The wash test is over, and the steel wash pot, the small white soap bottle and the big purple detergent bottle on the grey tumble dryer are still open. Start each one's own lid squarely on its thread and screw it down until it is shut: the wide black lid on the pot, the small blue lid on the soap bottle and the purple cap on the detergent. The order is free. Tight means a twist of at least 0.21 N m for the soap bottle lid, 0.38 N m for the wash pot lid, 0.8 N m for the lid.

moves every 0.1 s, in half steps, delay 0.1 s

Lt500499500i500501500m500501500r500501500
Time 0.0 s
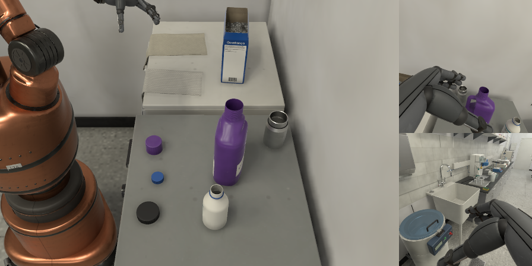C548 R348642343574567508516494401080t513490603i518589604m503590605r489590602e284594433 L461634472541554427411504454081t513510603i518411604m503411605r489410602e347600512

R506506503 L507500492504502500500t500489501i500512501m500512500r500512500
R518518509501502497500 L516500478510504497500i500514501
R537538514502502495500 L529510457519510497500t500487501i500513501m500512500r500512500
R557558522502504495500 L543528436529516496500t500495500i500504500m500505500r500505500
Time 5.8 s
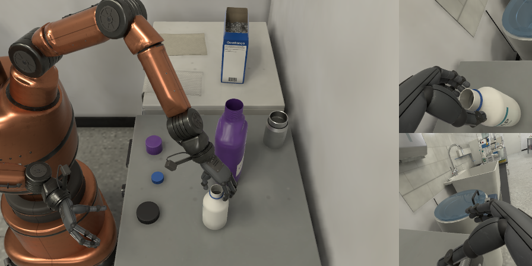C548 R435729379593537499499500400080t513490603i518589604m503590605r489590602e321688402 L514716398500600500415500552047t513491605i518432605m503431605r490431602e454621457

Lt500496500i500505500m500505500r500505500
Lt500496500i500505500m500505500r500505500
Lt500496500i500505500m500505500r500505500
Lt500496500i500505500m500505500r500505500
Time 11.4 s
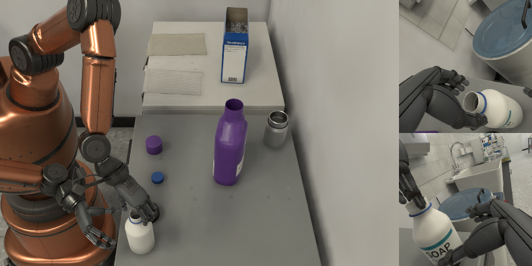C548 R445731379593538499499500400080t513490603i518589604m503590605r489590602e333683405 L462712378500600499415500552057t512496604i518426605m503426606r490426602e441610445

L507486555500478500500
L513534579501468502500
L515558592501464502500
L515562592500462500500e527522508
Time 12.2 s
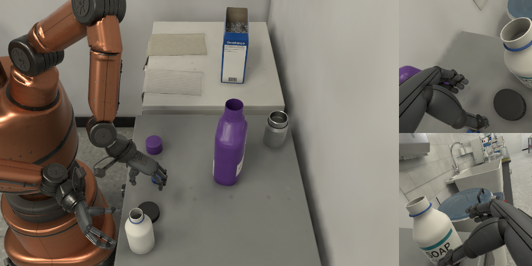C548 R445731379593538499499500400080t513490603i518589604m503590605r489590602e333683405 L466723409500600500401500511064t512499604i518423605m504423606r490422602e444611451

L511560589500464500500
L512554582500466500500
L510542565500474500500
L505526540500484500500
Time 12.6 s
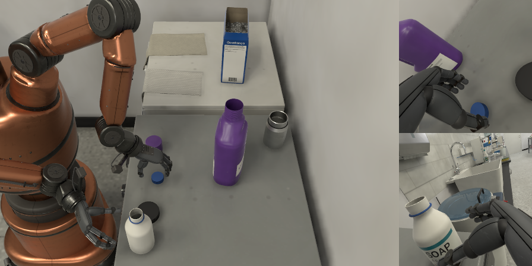C548 R445731379593538499499500400080t513490603i518589604m503590605r489590602e333684405 L469736429500600500401500484064t512499604i518423605m504423606r490422602e451620453

L501512520500492500500
hold
hold
hold
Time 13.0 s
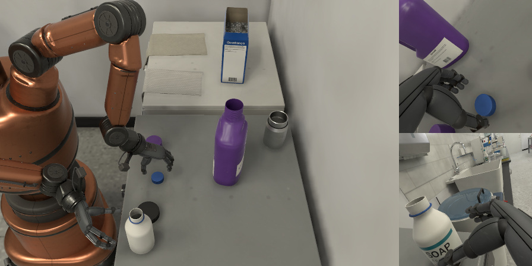C548 R445731379593538499499500400080t513490603i518589604m503590605r489590602e333684405 L469740434500600499403500477064t512499604i518423605m504423606r490422602e453622454

R511500503 L499514503t501496500i500502500m500501499r500503500
R524500503e532490513 L497528504t501491500i500505500m500502499
R539504502e551486523 L497538504t500496500i500502500m500501500
R549506499e558490533 L499538503t500501500i500501500m500502500
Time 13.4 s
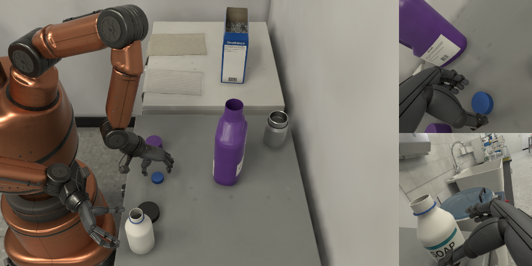C548 R449731380593537499499500400080t513490603i518589604m503590605r489590602e336683407 L469744435500600500403500477057t513494604i518426605m504424605r490424602e455625453

R548510502e561496538 L499534503t500503500
R541508501e556496538 L498528501
R532506501e543500534 L500516500t500501500
R525504500e531502529
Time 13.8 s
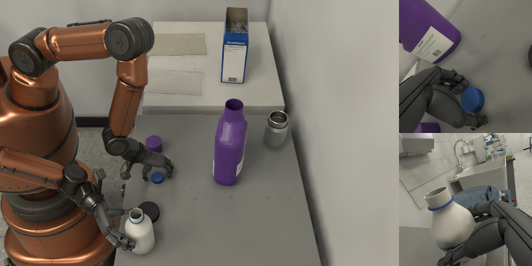C548 R459734380593537499499500400080t513490603i518589604m503590605r489590602e348681414 L469751435500600500403500477058t513495604i518426605m504426605r490425602e458633452

R513502500e517502516
hold
hold
Rt500505501i500495501m500495500r500495500 Lt500495500i500505500m500505500r500505500
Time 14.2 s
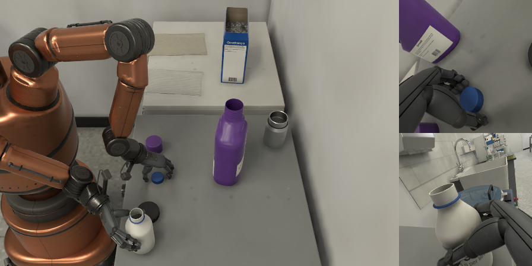C548 R461734380593538499499500400080t513490603i518589604m503590605r489590602e353682418 L469751435500600500403500477058t513496604i518426605m504426605r490425602e458634451

hold
Rt500504501i500493501m500495500r500495500 Lt500495500i500505500m500505500
Rt500506500i500494500m500495500r500495500 Lt500495500i500505500m500505500r500505500
Rt500506500i500495500m500495500r500495500 Lt500496500i500505500m500505500r500505500
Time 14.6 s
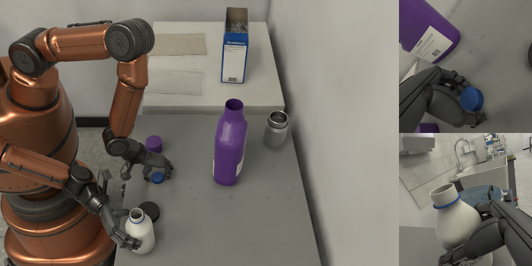C548 R461734380593538499499500400077t513494604i518583605m503585605r490585602e353682418 L469751435500600500403500477048t513491604i518431605m504431605r490429602e458634451

Ri500501500m500495500r500495500 Lt500496500i500505500m500505500r500505500
Rt500505500i500502500m500495500r500495500 Lt500496500i500505500m500505500r500505500
Rt500501500m500495500r500495500 Lt500496500i500505500m500505500r500505500
Rt500506501i500495501m500499500 Lt500496500i500505500m500504500r500505500
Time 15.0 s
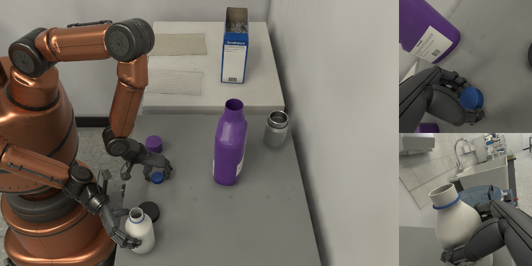C548 R461734380593538499499500400068t513500604i518582605m503580605r490579602e353682418 L469751435500600500403500477038t513487604i518437605m504437605r490435602e458634451

Rt500513501i500491501m500497500r500499500 Lt500501500i500505500m500505500r500505500
Rt500519500i500489501m500497500r500498500 Lt500496500i500502500m499500500r500506500
Rm500496500 Lt500490498i500504499m500501499r500504500
Rm500495500 Lt501482497i499506498m500501499
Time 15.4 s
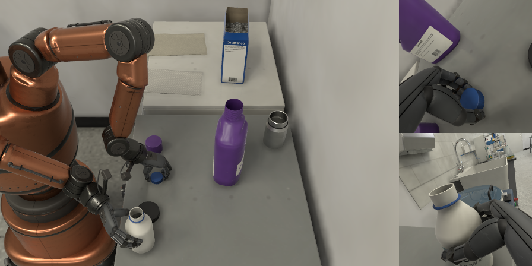C548 R461734380593538499499500400065t513502605i518579606m503580605r489579602e353682418 L469751435500600500403500477036t513487605i518440606m503439605r490442602e458634451

Li499507498m500504499
Rr500497500 Lt501484497i499510498m500506499r500502500
Lm500507499
hold
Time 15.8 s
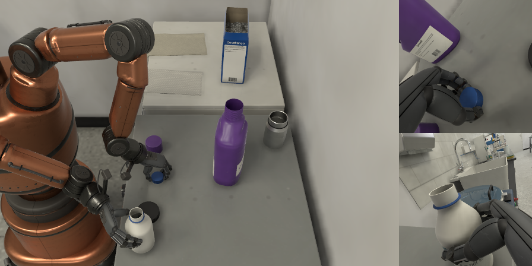C548 R461734380593538499499500400065t513502605i518579606m503580605r489579602e353682418 L469751435500600500403500477033t513484604i517439605m503438605r490444602e458634451

hold
L498482501
L500462500
L500436496500498500500e476438515
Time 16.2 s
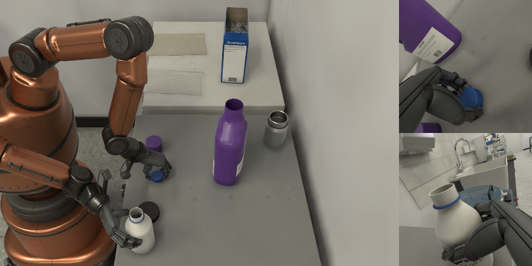C548 R461734380593538499499500400065t513502605i518579606m503580605r489579602e353682418 L469748435500600500403500477033t513484604i517439605m503438606r490445602e457632452

L499414494502496499500e465420519
L497396490502494499500
L496390484501492502500
L494390476501490502500
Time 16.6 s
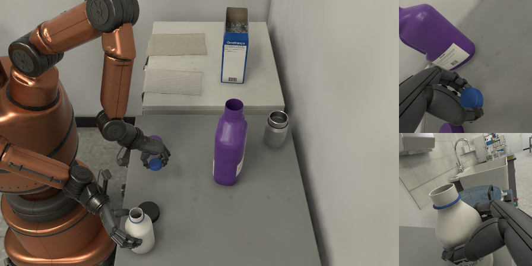C548 R461734380593538499499500400065t513502605i518579606m503580605r489579602e353682418 L469729433500600500404500473033t513484604i517439605m503438606r490445602e450616455

L494394467500484500500
L492410446500472500500
L487426423500462500500
L483452407501454502500e509524457
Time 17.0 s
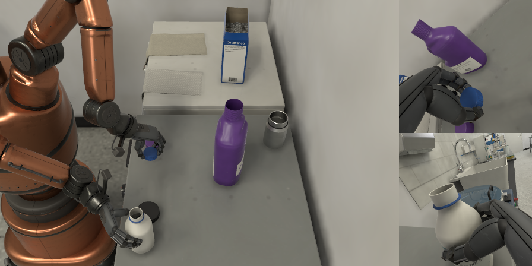C548 R461734380593538499499500400065t513502605i518579606m503580605r489579602e353682418 L467708423501600499409500458033t513484604i517439605m503438606r490445602e436600458

L479474396501448502500
L479490391501444502500
L478498390503444501500
L480502393503446501500
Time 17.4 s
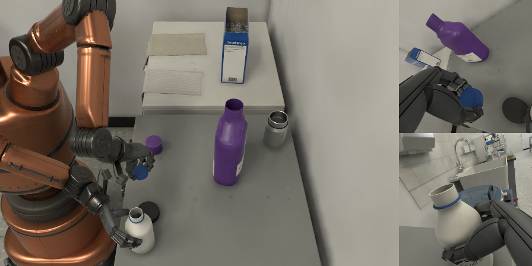C548 R461734380593538499499500400065t513502605i518579606m503580605r489579602e353682418 L463702400500600500432500426033t513484604i517439605m503438606r490445602e439608445

L482502401500450500500
L485500424499462498500
L490498451499476498500
L498498479500488500500
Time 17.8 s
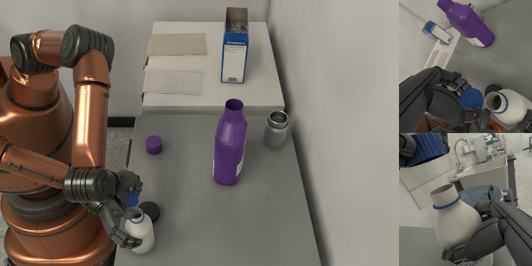C548 R461734380593538499499500400065t513502605i518579606m503580605r489579602e353682418 L460703381500600500460500408033t513484604i517439605m503438606r490445602e438624427

hold
L500500500
hold
L500500500
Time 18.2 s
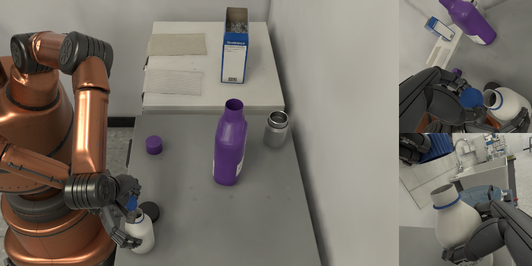C548 R461734380593538499499500400065t513502605i518579606m503580605r489579602e353682418 L460703380500600501463500407033t513484604i517439605m503438606r490445602e438627424

L504506500
L509514500
L515522499
L517528498
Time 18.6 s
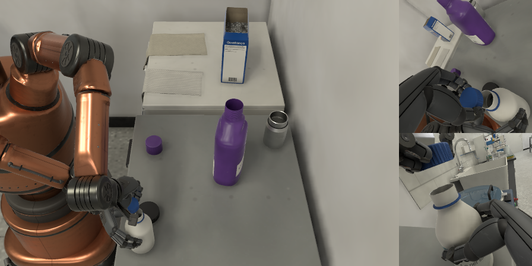C548 R461734380593538499499500400065t513502605i518579606m503580605r489579602e353682418 L461705379500600501463500407033t513484604i517439605m503438606r490445602e438628424

L511526499
L504518500
L500510500
hold
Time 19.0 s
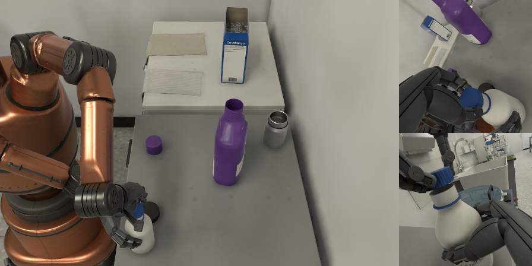C548 R461734380593538499499500400065t513502605i518579606m503580605r489579602e353682418 L463710379500600501463500407033t513484604i517439605m503438606r490445602e439632422

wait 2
L501502502
L500506500
Rt501516500i499491501r501496501 L500508500
L500508500
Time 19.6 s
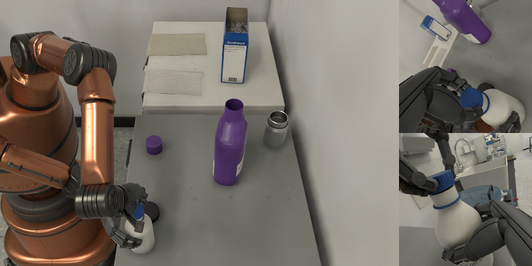C548 R461734380593538499499500400065t513502605i518579606m503580605r489579602e353682418 L463711379500600501463500407033t513484604i517439605m503438606r490445602e439633422

Lt500485497m501507498
Rr500497500
hold
hold
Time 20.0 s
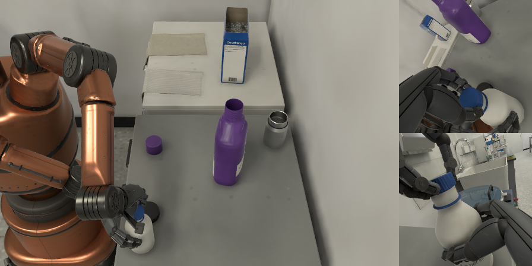C548 R461734380593538499499500400065t513502605i517579606m503580605r490579602e353682418 L463712379500600501463500407033t512484604i517439605m504439605r490445602e439633422

L498500501
L496498502
hold
hold
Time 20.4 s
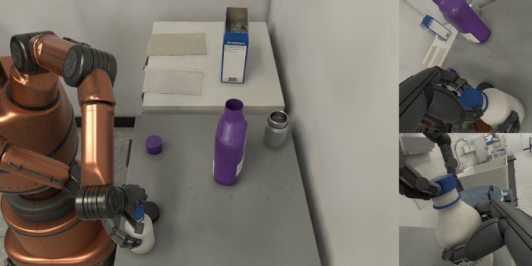C548 R461734380593538499499500400065t513502605i517579606m503580605r490579602e353682418 L463712379500600501463500407033t512484604i517439605m504439605r490445602e439633422

hold
L501502502
L501508502
L500512500
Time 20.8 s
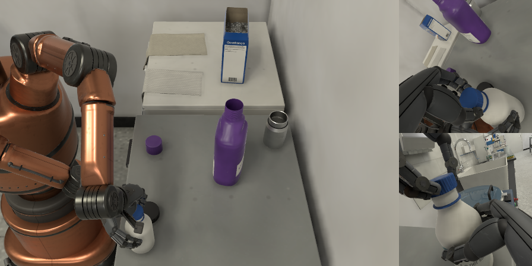C548 R461734380593538499499500400065t513502605i517579606m503580605r490579602e353682418 L463712379500600500463500407033t512484604i517439605m504439605r490445602e439633422

L500510500
L500506500
hold
hold
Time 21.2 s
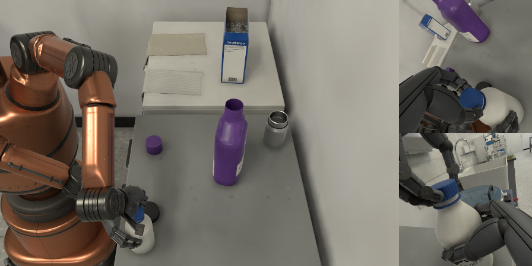C548 R461734380593538499499500400065t513502605i517579606m503580605r490579602e353682418 L463714379500600500463500407033t512484604i517439605m504438605r490445602e439634421

L500502500498522501500
L500502500497546499500
L500502500499566498500
L500502500500578500500
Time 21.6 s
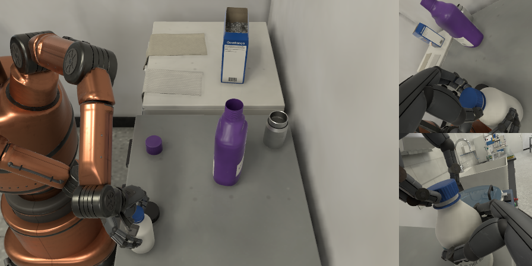C548 R461734380593538499499500400065t513502605i517579606m503580605r490579602e353682418 L463714379500600500448500414033t512484604i517439605m504438605r490445602e439631423

L500502500500584500500e508460536
L500502500497584499500
L500502500498584501500t502484497m500506498
L500500500500584500500
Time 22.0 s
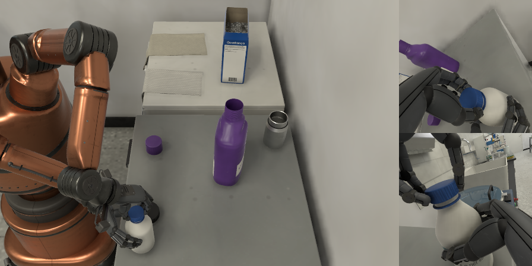C548 R461734380593538499499500400065t513502605i517579606m503580605r490579602e353682418 L463714379500600500409500458033t512485604i517440605m504439605r490445602e440622430

L501500502499584498500
L501500502497584499500
L501500502498584501500
L502500499500584500500e514482547
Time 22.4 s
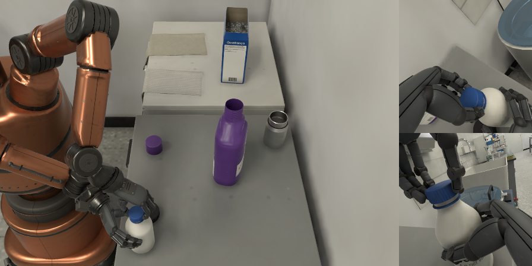C548 R461734380593538499499500400065t513502605i517579606m503580605r490579602e353682418 L463714379500600500402500520033t514485605i517440605m503439605r490445602e441614440

L502500499499584498500
L503500501497584499500t498484496i500508498
L503500501498584501500
L502498499498582501500
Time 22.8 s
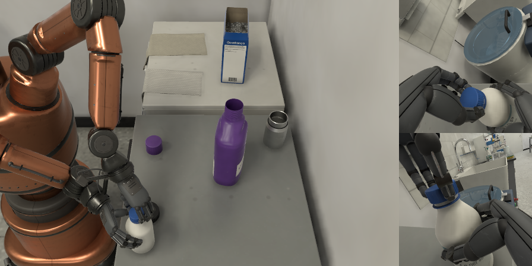C548 R461734380593538499499500400065t513502605i517579606m503580605r490579602e353682419 L463714379500600500432500574033t514485605i517440605m503440605r490445602e443611449

L502498499497582499500
Rt499515500 L503498501497584499500
L504498500497584499500e516522501
L504498498497582499500
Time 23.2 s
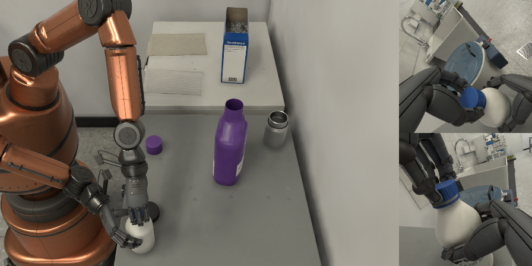C548 R461734380593538499499500400065t514502605i517579606m503580605r490579602e353682418 L462714379500600500488500599033t514485604i518440605m504439605r490445602e447612453

L503498496497584499500
L504498498499584498500
L502498499499584498500t497484497
L502498499497582499500
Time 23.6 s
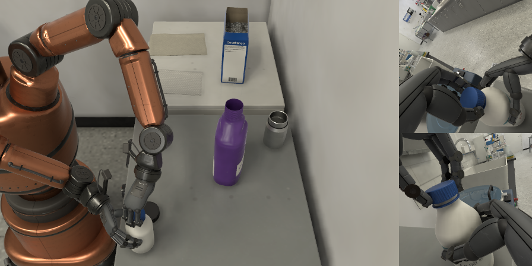C548 R461734379593538499499500400065t514502605i517579606m503580605r490579602e353682418 L462714379500600500548500588033t514485604i518440605m504439605r490445602e450619450

Rt498515500i500491501m501495500 L504498498498570501500
L504498498500556500500
L502498499499534498500
L501498497
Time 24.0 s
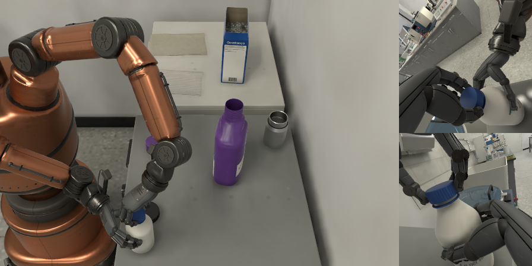C548 R461734379593538499499500400065t514502605i517580606m504580605r490579602e353682418 L463714380499600501586500552033t513484604i518439605m504439605r490445602e452629444

hold
hold
Rt497520499i500488500m500494500r500496500 Lt499489498i500507499m500505499
Rt499534495i500480499m500489499r500494500 Lt500496500i500502500m500502500
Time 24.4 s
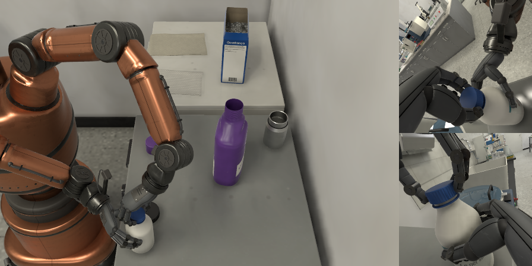C548 R461734379593538499499500400065t514502605i517580606m504580605r490579602e353682418 L463715380500600501588500547033t513484604i518439605m504438605r490445602e452630443

Rt500543491i500475499m500486499r500493500 L501496497t500501500i500499500m500499500r500499500
Rr500492500 Lt500503500i500497500m500497500r500496500
Rt500544489i499473498m501485499 Lt499505500i500495500m500495500r500494500
L503496496498496501500t499515499i500485499m500485499r500479500
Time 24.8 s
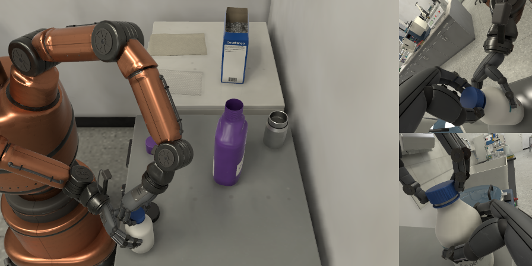C548 R461734380593538499499500400063t513503605i518579605m503579605r489578602e353682418 L462714380500600501588500547037t513486604i518437605m503437605r490444602e452629443

L501498497500474500500t500512500i499484499m500487500
L499498498500448500500i500490500m500491500r500487500
L498498501500422500500t500502500i500498500r500495499
L500498500501402502500
